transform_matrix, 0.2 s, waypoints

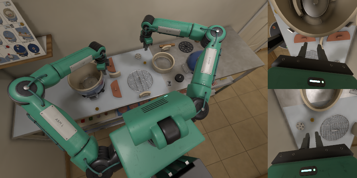R 619 -313 203, 0 1 -100, -99 17 0, 19. L 581 37 198, -1 1 -100, 88 -47 -2, 34. Base. Camera 63 87 940, 37 -19 -91, -48 -87 -1
right matrix: -0.165 -0.986 0.002 0.619 -0.986 0.165 0.008 -0.313 -0.009 0.000 -1.000 0.203; gripper: 0.019
left matrix: 0.469 0.883 -0.012 0.581 0.883 -0.469 0.011 0.037 0.004 -0.016 -1.000 0.198; gripper: 0.034
base: 0.000 0.000 0.000

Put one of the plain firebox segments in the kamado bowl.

right matrix: -0.166 -0.986 0.003 0.626 -0.986 0.166 0.004 -0.365 -0.005 -0.002 -1.000 0.191
left matrix: 0.300 0.954 -0.006 0.594 0.954 -0.300 0.005 0.001 0.003 -0.008 -1.000 0.161
